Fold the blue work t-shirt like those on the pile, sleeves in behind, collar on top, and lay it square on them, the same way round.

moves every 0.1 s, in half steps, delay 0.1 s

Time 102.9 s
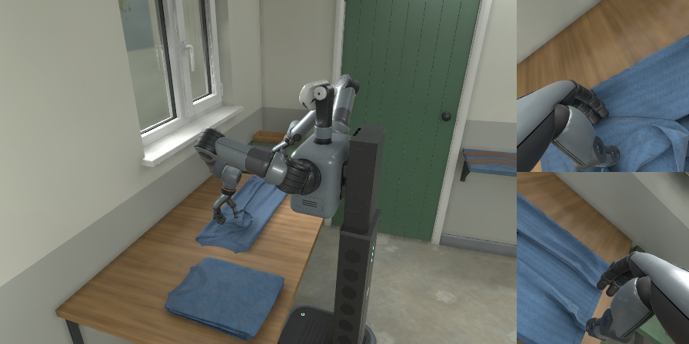C524 R525690702509600497407509535045t517516623i526577624m506578624r485578621e600580661 L462712603534594495593465486045t517484624i526422624m506422624r485423621e459600536

L514500498
L519500496
L524500497
L528500495
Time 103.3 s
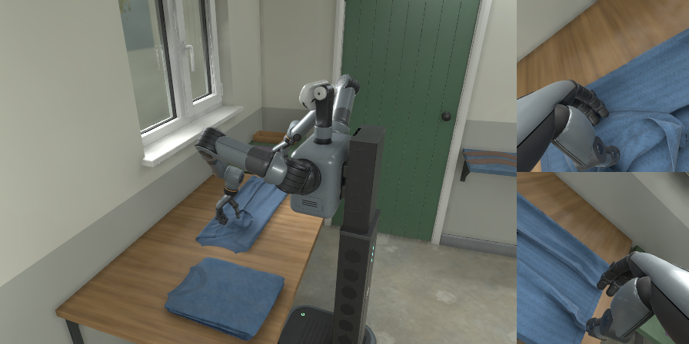C524 R525690702509600497407509535045t517516623i526577624m506578624r485578621e600580661 L465712602534594495593466487045t517484624i526422624m506422624r485423621e459599536

L528500495
L530500494
L530498494
L530498494
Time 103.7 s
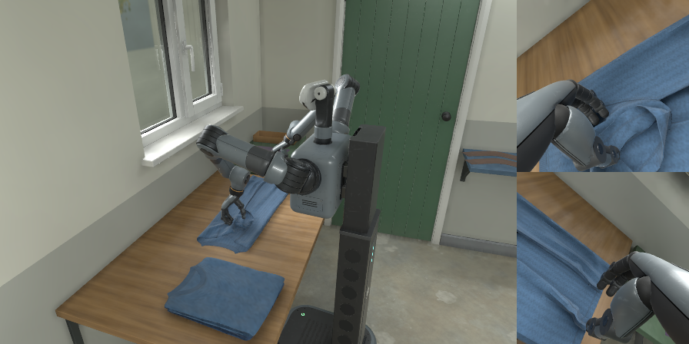C524 R525690702509600497407509535045t517516623i526577624m506578624r485578621e600580661 L472713601534594495593466486045t517484624i526422625m506422625r485423621e460598538

L530500494
L530500494
L528500495
L528500495
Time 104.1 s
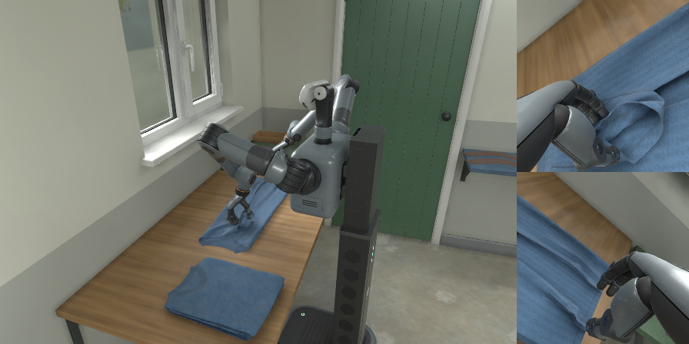C524 R525690702509600497407509535045t517516623i526577624m506578624r485578621e600580661 L478712600534594495593466486045t517484624i526422625m506422625r485423621e461597540

L530502494
L530502494
L526500495
L521500494e508494512
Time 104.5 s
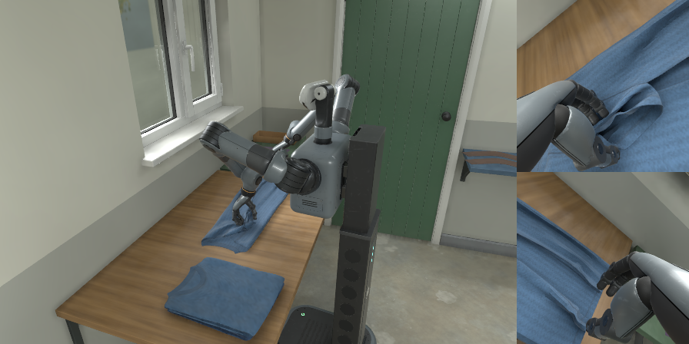C524 R525690702509600497407509535045t517516623i526577624m506578624r485578621e600580661 L484713599534594495593466486045t517484624i526422625m506422625r485423621e463596542

L516502496
L510502499
L504500499
hold
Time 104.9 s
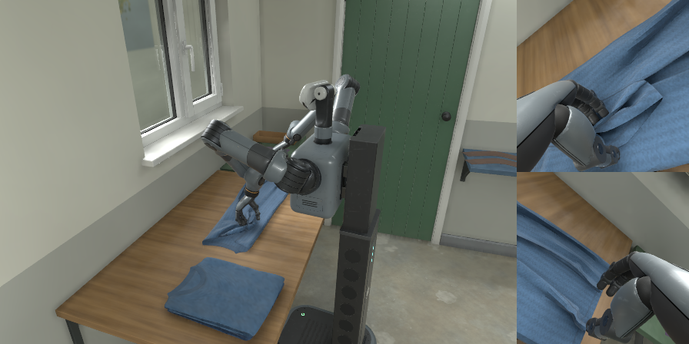C524 R525690702509600497407509535045t517516623i526577624m506578624r485578621e600580661 L487713598534594495593466486045t517484624i526422625m506422625r485423621e464596544

hold
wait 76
L496488501
L491474502
L489462500501502504500
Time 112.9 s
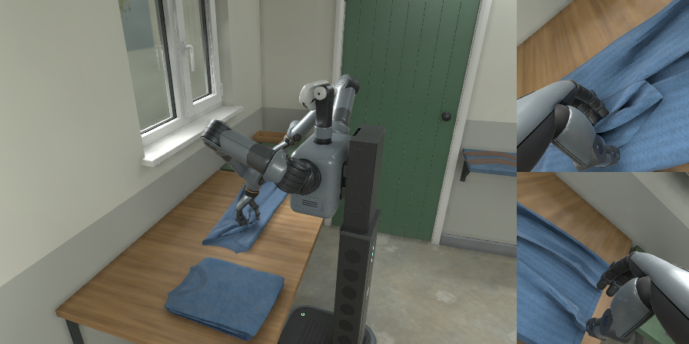C524 R525690702509600497407509535045t517516623i526577624m506578624r485578621e600580661 L487712598534594495593466487045t517484624i526422625m506422625r485423621e464595543

L490454495502504509500
L496452484504510516500
L505456470505516523500
L510464461506516527500
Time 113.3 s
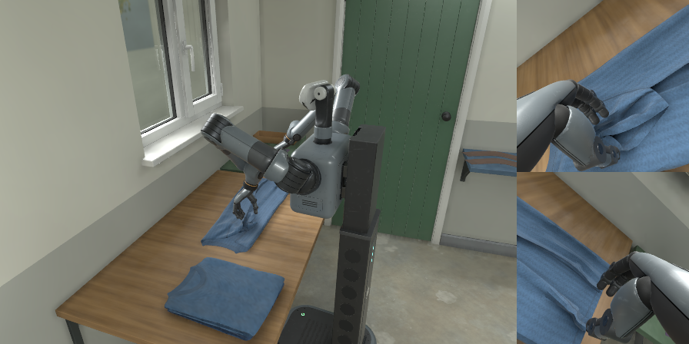C524 R525690702509600497407509535045t517516623i526577624m506578624r485578621e600580661 L485703597527596495594472482045t517484624i526422625m506422625r485423621e466588539

L512472457506516527500
L510482455505514523500
L509490459506512519500e525474507
L507496469505508514500
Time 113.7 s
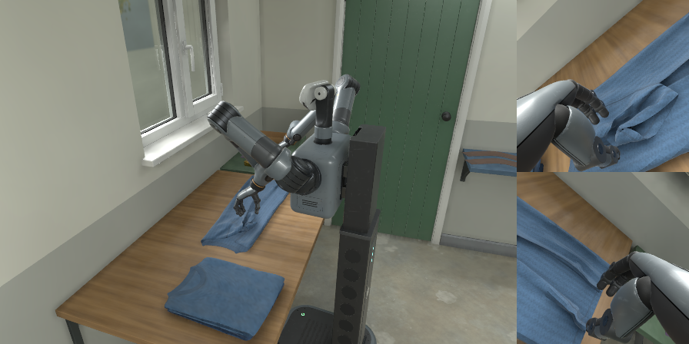C524 R525690702509600497407509535045t517516623i526577624m506578624r485578621e600580661 L487696588508600498595492470045t517484624i526422625m506422625r485423621e472578538

L505498479502506509500
L503498489
L500500497499500501500
hold
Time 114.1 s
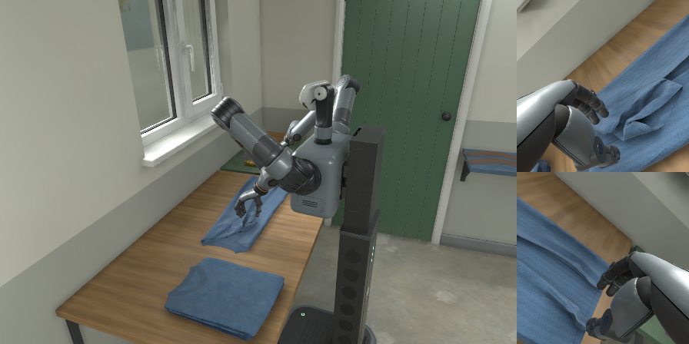C524 R525690702509600497407509535045t517516623i526577624m506578624r485578621e601580661 L487696583501600501594500465045t517484624i526422625m506422625r485423621e475576539

hold
L501504504
L500510508
L498518515
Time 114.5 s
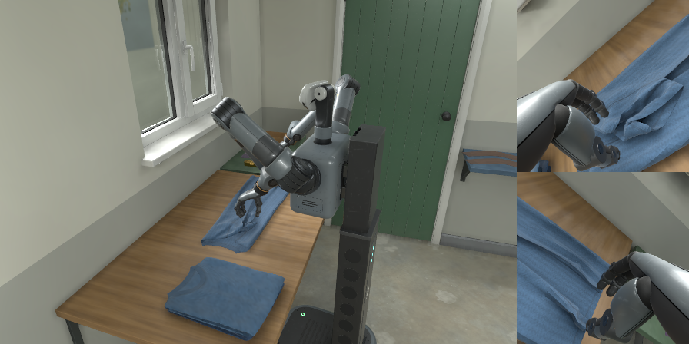C524 R525690702509600497407509535045t517516623i526577624m506578624r485578621e601580661 L487696583500600500594500465045t517484624i526422625m506422625r485423621e475576540

L498526521
L498534524
L496540523
L497544517
